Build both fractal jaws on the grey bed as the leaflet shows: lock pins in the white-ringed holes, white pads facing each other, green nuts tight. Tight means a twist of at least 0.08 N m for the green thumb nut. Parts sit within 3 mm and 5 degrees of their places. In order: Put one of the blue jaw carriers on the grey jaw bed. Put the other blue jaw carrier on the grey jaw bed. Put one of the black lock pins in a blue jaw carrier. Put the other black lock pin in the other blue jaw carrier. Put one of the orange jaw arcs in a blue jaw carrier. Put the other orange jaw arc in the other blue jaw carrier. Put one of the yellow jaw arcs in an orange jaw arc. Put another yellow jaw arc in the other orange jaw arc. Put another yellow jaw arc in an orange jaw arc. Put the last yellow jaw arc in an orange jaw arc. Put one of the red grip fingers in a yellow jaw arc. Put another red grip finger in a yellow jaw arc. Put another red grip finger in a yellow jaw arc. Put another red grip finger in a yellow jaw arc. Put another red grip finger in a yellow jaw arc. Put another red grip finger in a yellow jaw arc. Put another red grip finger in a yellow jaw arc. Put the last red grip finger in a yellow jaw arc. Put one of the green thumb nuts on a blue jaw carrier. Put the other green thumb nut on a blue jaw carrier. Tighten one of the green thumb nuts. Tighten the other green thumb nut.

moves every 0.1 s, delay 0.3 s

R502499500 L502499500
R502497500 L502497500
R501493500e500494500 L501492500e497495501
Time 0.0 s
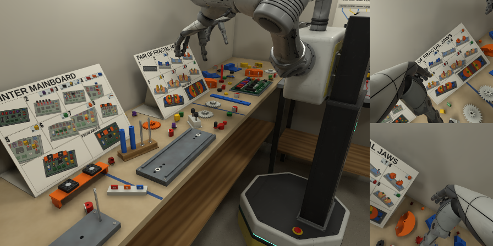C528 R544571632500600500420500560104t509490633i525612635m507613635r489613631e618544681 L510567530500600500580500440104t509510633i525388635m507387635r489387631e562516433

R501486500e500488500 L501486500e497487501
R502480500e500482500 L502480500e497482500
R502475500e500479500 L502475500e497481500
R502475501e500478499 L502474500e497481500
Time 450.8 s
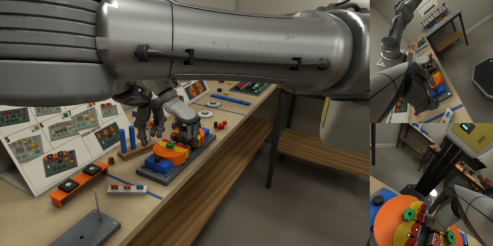C528 R504619449501600500581499442004t516535635i517565635m507547581r489544572e550537502 L480590404500600500455500411034t514474634i526424635m506424635r489457571e477510300

hold
hold
hold
hold
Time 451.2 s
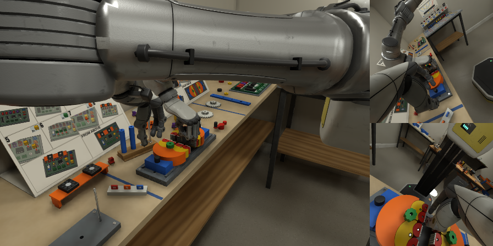C528 R504619450500600500581500442004t516535635i517565635m507547581r489544572e550538502 L480590404500600500455500411034t514474634i526424635m506424635r489457571e477510300

R501499499
R501499498
R501497498
R501494499
R501490500
R501488500
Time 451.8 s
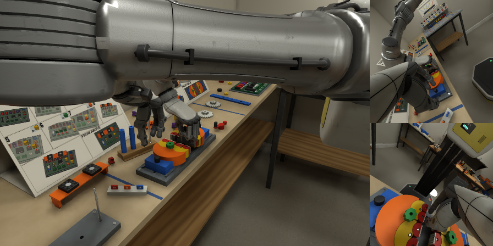C528 R504619449501600500581499442004t516535635i517565635m507547581r489544572e550538502 L480590404500600500455500411034t514474634i526424635m506424635r489457571e477510300

R502491500
hold
hold
hold
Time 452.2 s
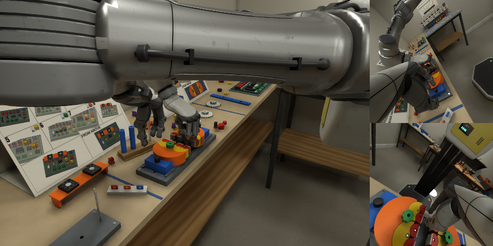C528 R504616449500600500581500442004t516535635i517565635m507547581r489544572e550536502 L480590404500600500455500411034t514474634i526424635m506424635r489457571e477510300

hold
R501490500500510501500e504492506 L491499483500491500500
R501483500500520501500e509487513 L481499467500483500500
R501483500500528500500 L479498462500481500500
R502489499500533500500 L484499469500485500500
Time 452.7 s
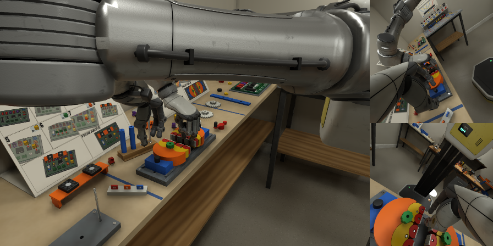C528 R504615449501600500581499441004t516535635i517565635m507547581r489544572e550535502 L480590403500600500455500410034t515474634i526424635m506424635r489457571e477510300

R501494501499535500500 L491499484500491500500
R501497502499536500500e524492522 L497500496
R501498502499536501500
R501498501499536501500e521486517
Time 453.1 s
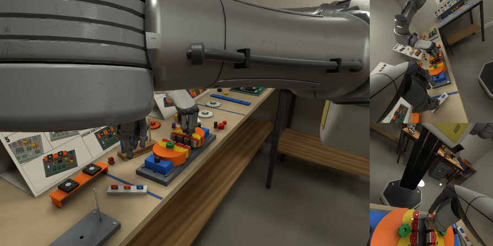C528 R504609448500600501550501413004t516535635i517565635m507547581r489544572e556531510 L471589389501600500478500402034t515474634i526424635m506424635r489457571e486507287

R502499500500536501500
R501498500500535501500
R501498500500534501500e509473505
R501499501499532501500
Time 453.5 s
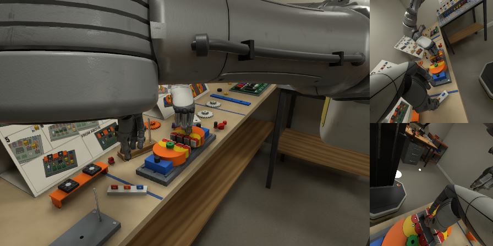C528 R504609449501600501500501400004t516535635i517565635m507547581r489544572e566526518 L471590389501600500480500402034t515474634i526424635m506424635r489457571e486506286

R502499500499530501500e513495508
R503500499499529501500e522530516
R503500499499530501500
R502500500500533502500 L502498501
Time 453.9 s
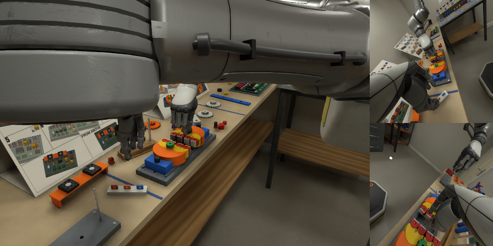C528 R503609449501600501455501411004t516535635i517565635m507547581r489544572e570515521 L471590389501600500479500402034t515474634i526424635m506424635r489457571e486506286

R501501500500535502500
R500501500500536502500
R500501500500536501500
R500501500500536501500e496535490
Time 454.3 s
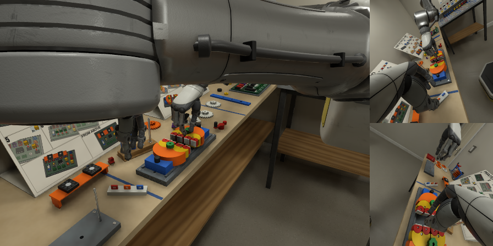C528 R504609449501600500420501439004t516535635i517565635m507547581r489544572e579530526 L471589389500600500479500402034t515474634i526424635m506424635r489457571e486506286

R501501500501536501500
R501501500501536501500
R501502500501536501500e480525479
R500502500501536500500
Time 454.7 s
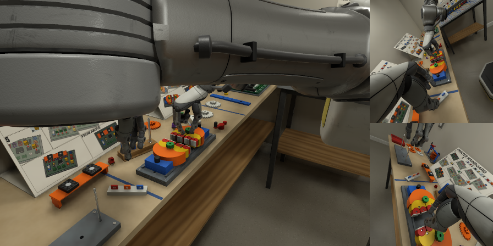C528 R503610449501600499401501486004t516535635i517565635m507547581r489544572e581548525 L471590389500600500479500402034t515474634i526424635m506424635r489457571e487506286

R501503499501536500500e473515475
R501504499501536500500
R501505500502534500500e477518472
R501507500502531499500e478512475
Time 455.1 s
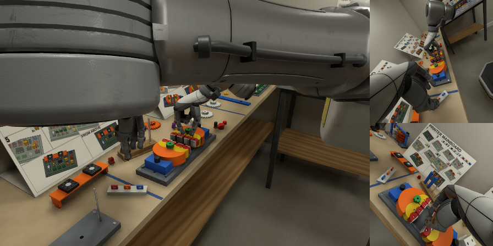C528 R503611448500600499407501537004t516535635i517565635m507547581r489544572e575558517 L471590389500600500479500402034t515474634i526424635m506424635r489457571e487506286

R501507500501524500500e480500482
R501506500501514500500e486493491
R501504501e491491496
R502503501e495491500
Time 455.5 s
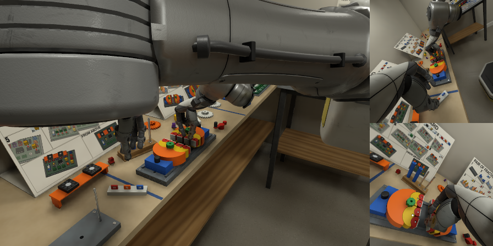C528 R503613448500600499434501575004t516535635i517565635m507547581r489544572e566565507 L471590389500600500479500402034t515474634i526424635m506424635r489457571e486506286

R502502501e496492501
Re497495500
R501499500
hold
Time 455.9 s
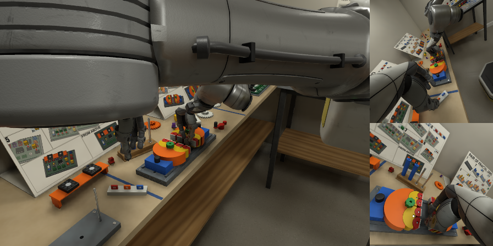C528 R503615448500600500440500580004t516535635i517565635m507547581r489544572e562562505 L471590389501600500479500402034t515474634i526424635m506424635r489457571e486506286

R501499500
R501501500
R501505500e498497499
R501508501e497494500
R500508501e496492500
